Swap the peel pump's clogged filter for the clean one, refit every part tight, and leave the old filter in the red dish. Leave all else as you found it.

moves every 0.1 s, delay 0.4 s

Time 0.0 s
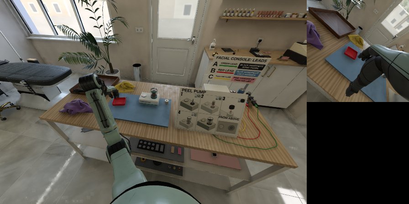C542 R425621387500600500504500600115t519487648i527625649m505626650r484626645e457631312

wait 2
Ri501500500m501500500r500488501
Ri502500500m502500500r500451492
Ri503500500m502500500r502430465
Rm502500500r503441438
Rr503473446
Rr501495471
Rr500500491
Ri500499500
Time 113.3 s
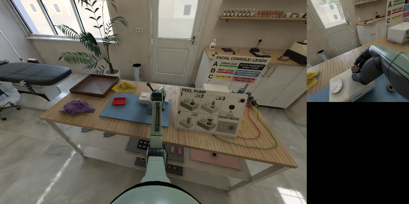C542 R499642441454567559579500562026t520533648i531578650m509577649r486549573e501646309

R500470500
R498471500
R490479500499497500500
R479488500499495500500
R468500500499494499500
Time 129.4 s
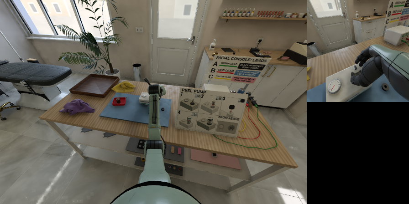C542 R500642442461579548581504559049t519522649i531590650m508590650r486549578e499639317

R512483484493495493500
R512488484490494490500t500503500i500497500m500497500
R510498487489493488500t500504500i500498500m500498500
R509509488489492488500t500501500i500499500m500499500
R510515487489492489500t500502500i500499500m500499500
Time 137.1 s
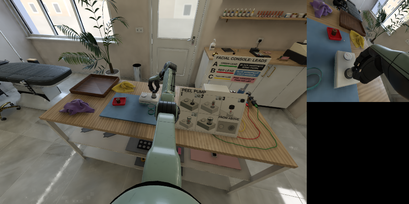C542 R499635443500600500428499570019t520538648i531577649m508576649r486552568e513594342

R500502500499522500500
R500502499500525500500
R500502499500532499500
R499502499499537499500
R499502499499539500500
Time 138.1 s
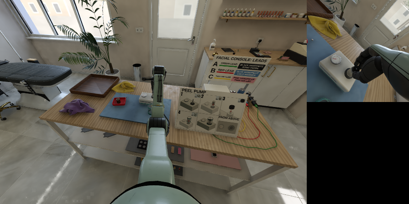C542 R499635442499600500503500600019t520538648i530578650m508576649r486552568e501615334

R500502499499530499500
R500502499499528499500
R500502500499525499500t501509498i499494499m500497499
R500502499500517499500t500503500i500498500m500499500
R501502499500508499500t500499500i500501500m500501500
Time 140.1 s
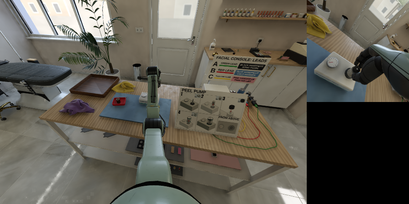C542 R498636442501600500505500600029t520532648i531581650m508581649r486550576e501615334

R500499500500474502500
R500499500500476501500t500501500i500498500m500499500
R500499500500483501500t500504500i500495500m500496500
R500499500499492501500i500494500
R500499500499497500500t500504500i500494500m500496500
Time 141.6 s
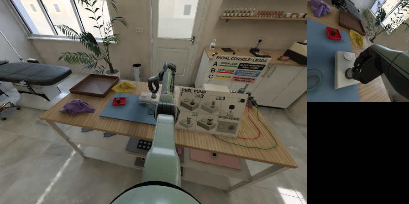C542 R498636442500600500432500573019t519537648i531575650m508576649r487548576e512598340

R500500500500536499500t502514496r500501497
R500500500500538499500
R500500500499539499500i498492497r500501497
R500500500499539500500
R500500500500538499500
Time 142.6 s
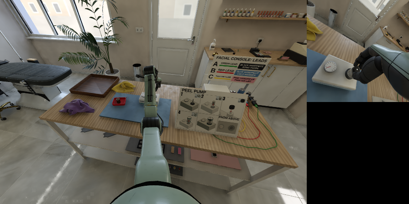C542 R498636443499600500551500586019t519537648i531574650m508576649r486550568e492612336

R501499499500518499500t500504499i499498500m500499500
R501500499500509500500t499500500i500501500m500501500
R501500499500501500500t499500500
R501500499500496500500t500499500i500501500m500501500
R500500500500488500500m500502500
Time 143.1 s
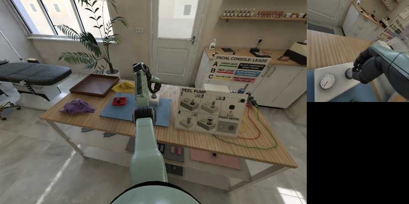C542 R498636443500600500586500552019t520536648i531574650m508575649r486552567e486599340

R500500500499480500500t500498500i500502500m500503500
R500500500500476500500i500502500
R500500500500475501500
R500501500500470501500i500503500m500501500r500498504
R500500500500465500500r500498506
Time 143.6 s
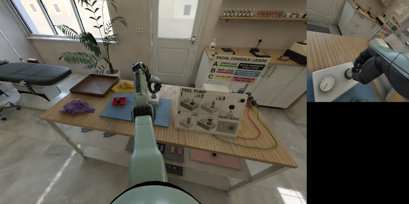C542 R498635443500600500585500552024t520534649i531576650m508577649r486552567e486599340

R500500500500462500500m500501501r500499506
R500499500500461501500i499501500r500499507
R500500500500461502500r500499506
R501500500500462502500r500498505
R501499500501463501500
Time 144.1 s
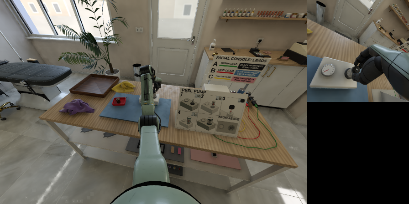C542 R498636442501600499546500589028t519532649i531580650m508579649r487550571e493613335

R500500500501465501500
R500500500500469501500
R500499500499473501500
R500499500499475501500m500501500
R500499500500480502500t500503500i500496500m500496500
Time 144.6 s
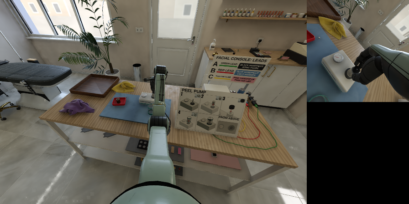C542 R498636442501600500475500597029t519532649i530581650m508580650r487548579e505612335

R500499500500488501500t500505500i500495500m500495500
Ri500494500m500494500
R499500499500499501500t500501500i500494500m500494500
Rt500502499i500498499m500498499
R500500500500500500500t501509498i500497499m500496498r500501498
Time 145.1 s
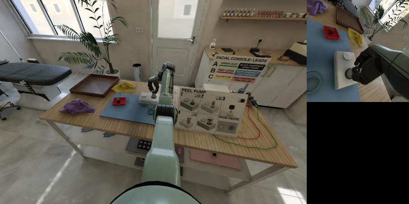C542 R498636443500600500431500573028t519533649i530580650m508580650r487548579e512597341

Rt502515496i499495498m500494497r500500496
Rt502516496i499494498m500493497
Rt501516496i499493498m500492497r500500497
Rr500500497
R499499500r500500497
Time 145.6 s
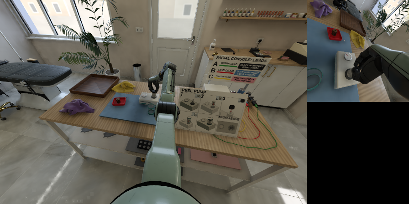C542 R498636443500600500428500569020t519535649i531575650m508575650r486549578e512595341

Rr500501497
Rr500501497
hold
Rr500501497
R499499500500501500500
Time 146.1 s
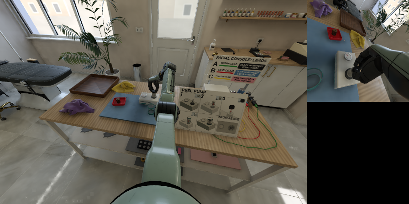C542 R498636443500600500428500570019t520536649i531574650m508575650r487548573e512595341

R499499500500509500500
R499500500500518500500r500502499
R499500500500523500500
R499500500500524500500
R500500500500528500500
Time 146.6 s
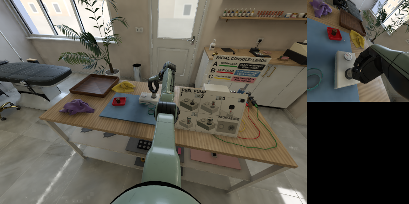C542 R498636443500600500429500570019t520536649i531574650m508575650r486550569e512595341

R500500500500533500500t503516496
R500500500500537499500
R499500500500539499500
R499500500500540499500
R500500500500539499500
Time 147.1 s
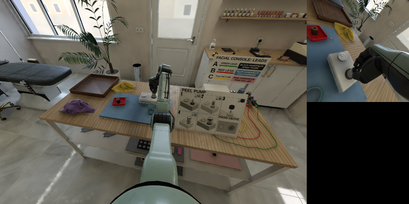C542 R498636443499600500464500593019t518536649i531574650m508575650r486552568e507610336

R500500500500539499500
R500500500499538499500
R500500499499533499500
R500500499500528499500
R500500499500527499500
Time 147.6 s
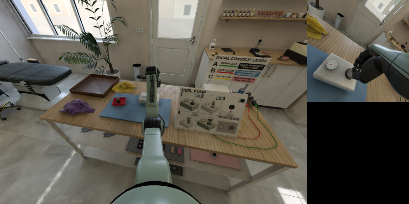C542 R498636443499600500535500594019t519537649i531574650m508575650r486552568e495614334

R500500499500524499500t502510497i499496499m499494498
R500500499499515499500t500502500i500499500m500499500
R501500499499507499500t500499500i500501500m500501500
R501500499500500500500
R500500500500494500500t500499500i500501500m500501500
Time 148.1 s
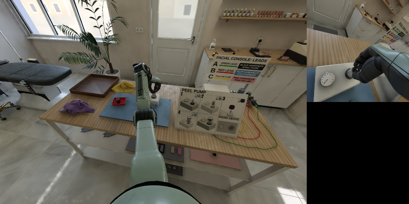C542 R498636443499600500582500557019t520537649i531575650m508575650r486552568e486602339

R500500500500486500500
R500500500500479500500t500496500i500503500m500504500
R501501499500476500500i499505499m500505499r500498504
R501500500500474500500r500499506
R500500500500469500500i499502500m500501500r500499506
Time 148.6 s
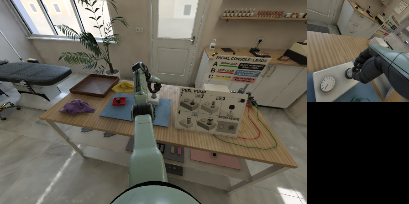C542 R498635443500600500587500549023t520535649i532577650m508577650r486552568e485597341

R500500500500464501500m500499500r500499506
R501500500500462501500r500498505
R502500500500462501500i500499500r500498505
R501500500500462501500
R500499500500462501500
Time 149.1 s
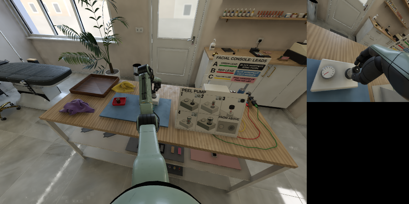C542 R498635443501600500555500584031t520531649i531582650m508582650r486551573e491611336

R500499500500463501500
R501500500500466502500
R501499500500470502500
R500500500500473501500
R500500500500476501500t500502500i500499500m500499500
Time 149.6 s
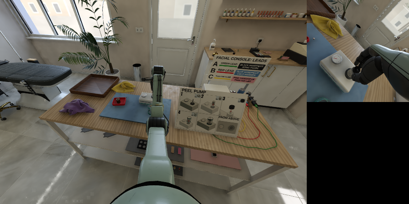C542 R498636442501600500485500599031t520531649i530581650m508581650r487548580e503613335

R500499500500483501500t500506500i500495500m500495500
R501499500500491501500
Rt500505500i500495500m500495500
Rt500500499i500495500m500495500
R499500500499500500500t500502499i500499500m500499500
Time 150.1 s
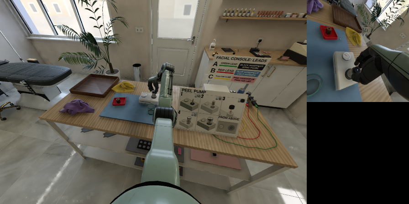C542 R498636443501600500432500573029t520532649i530580650m508580650r487548580e512597341

Rt500508498i500498499m500497498r500500499
R500500499500500500500t501515496i499497498m500496497r500500496
Rt501518495i499494498m500493497
Rr500500496
R499499501500501500500r500500497
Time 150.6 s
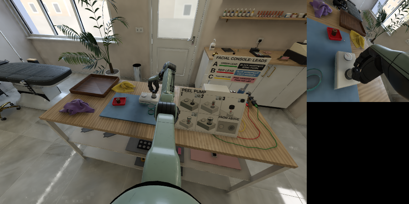C542 R498636443500600500428500570022t520534649i531574650m508575651r487548580e512595341

R499499500500508500500r500500497
R500499500500517500500r500501497
R500499501500521500500r500501497
R500500500500522500500
R500500500500525499500r500501497
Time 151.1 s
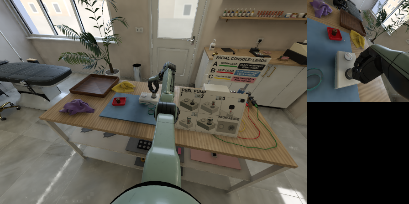C542 R498636442500600500429500570019t520537648i531574650m509576650r487548575e512595341

R500500501500532499500
R500500500500536500500
R500500500500538500500r500502498
R500500500499539499500
R500500500499539499500
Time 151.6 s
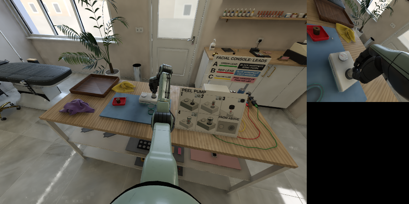C542 R498636442500600500460500592019t520537648i531574650m509576650r487549570e507609337

R500500500500539499500
R501500500500538498500
R501500500499534498500
R501500500499530499500
R501500499500527499500
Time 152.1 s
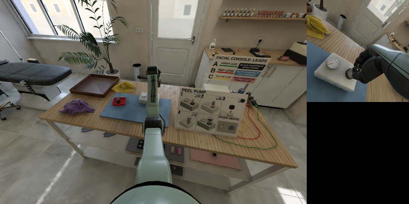C542 R498636443499600500531501595019t520537648i531574650m509576650r486552567e496615334

R501500499500525499500t501512497i499495499m499494498
R501500499499517500500t500505499i500498499m500498499
R501500499499509500500t499500500i500500499m500501500
R501500499500502500500t499499500i500501500
R501500499500496500500m500501500
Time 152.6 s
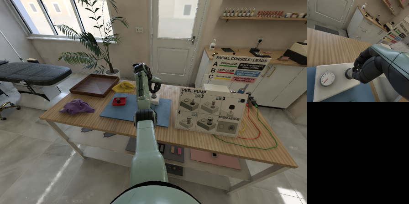C542 R498636443500600501580500559019t520537648i531574650m509576650r486552567e487603339

R501500499500487500500t500499500i500501500m500501500
R500500499500480500500t500498500i500502500m500503500
R500500500500476500500t500497500i499503500m500503500
R500500500500475500500i499503500
R500500500500470500500i500502500r500498503
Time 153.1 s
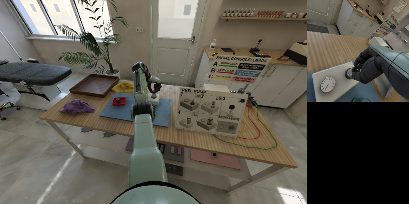C542 R498636443500600500588500547023t520535649i531576650m508577650r486552567e485596341

R500500500500465500500r500497507
R501500500500462501500r500497508
R501500500500462501500t499500500r500499507
R500500500500462501500r500500505
R500499500500462501500r500500504
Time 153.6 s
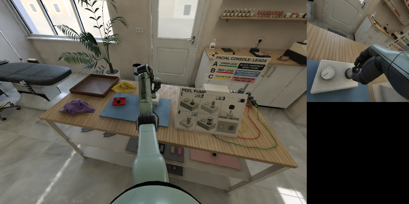C542 R498636443501600500558500582029t520532649i530580650m508580650r487551568e491611336

R500499500500462501500
R501500500500465502500
R501499500500469502500
R500499500500472501500
R500499500500474501500t500501500
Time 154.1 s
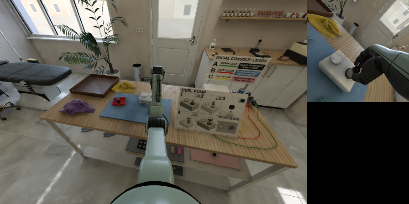C542 R498636443501600500489500599030t519532649i531580650m508580650r487549578e502614335

R500499500500480501500t500504500i500497500m500496500
R500499500500489501500t500505500i500496500m500495500
R500500499500496501500t500505500i500495500m500495500
Rt500500499i500495500m500495500
Rt500499500i500495500m500499500
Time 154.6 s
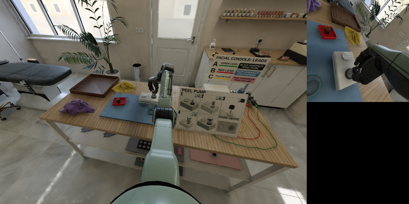C542 R498636443501600500436500577029t519532649i531580650m508580650r487548580e511600340

Rt500505499i499499500m500497499
Rt501513498i499498499m499495498r500500497
R500500499499505500500t502518496i499495498m499493497r500500496
R500500500500514500500t502514496i499495498
R499500500500520500500r500500497
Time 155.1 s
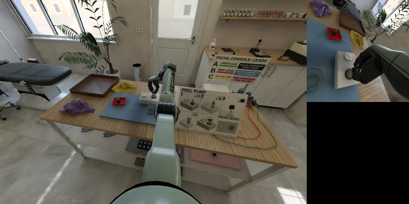C542 R498635442500600501428499570022t519534649i531574650m509576650r487548579e512595341

R499500500500522500500t501513496i499494498r500500497
R500500500500524500500t501515496m500492497r500500497
R500500500500529499500r500501497
R499500500500535499500r500501497
R499500500500538500500r500501497
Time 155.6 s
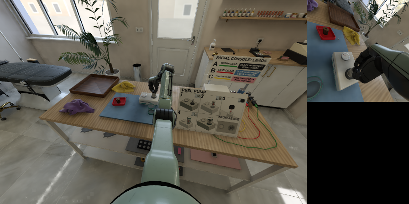C542 R498636442500600500446500584019t520537649i531575650m508576650r487549575e510603339

R500500500499538500500
R500500500499538499500r500501498
R500500500500539499500
R500500500500539499500
R500500500499535499500t500514496r500501499
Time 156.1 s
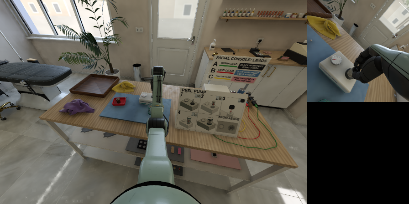C542 R498636442499600500504500600019t520537649i531575650m508576650r487550570e502615334

R500500500499530499500
R500500499499527499500
R500500499499526499500t500513496
R500500499499520499500t500506498i499497499m500496498
R500500499500511499500t500499500i500499500m500499500
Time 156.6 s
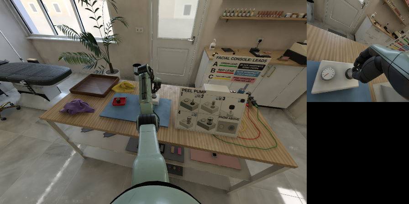C542 R498636443499600501568500574019t520537649i531575650m508576650r487551568e490610336

Ri500501500m500501500
R500500499499498500500
R500501499499491500500t500499500i500501500m500501500
R500501499500482500500i500501500m500502500
R500500499500476500500t500496500i500504500m500504500
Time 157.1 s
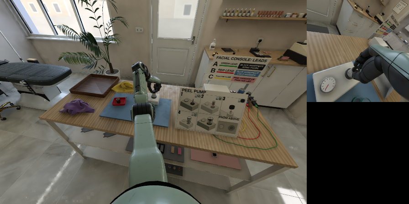C542 R498636443500600501589499546021t520536649i531576650m508577650r487551568e485596341

R501500500500475500500m500504500
R501500501500471501500m500502500
R500500500500466501500t500499500r500498505
R501500500500463501500r500497508
R500500500500461501500i499500500m500499500r500497508
